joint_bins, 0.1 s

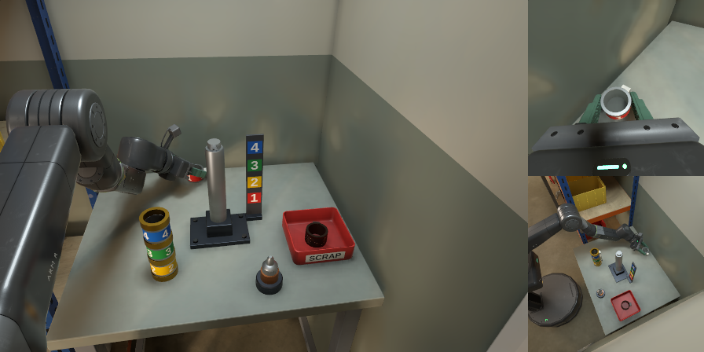R joints -1 85 43 -76 35 -74, 904 -120 29, 57 -55 -61, -70 -72 0, 51. Torso joints 476. Base. Camera 18 -216 605, 82 -10 -56, -11 -99 3

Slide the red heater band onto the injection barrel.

128 125 130 130 128 126 95 128 128 128 128
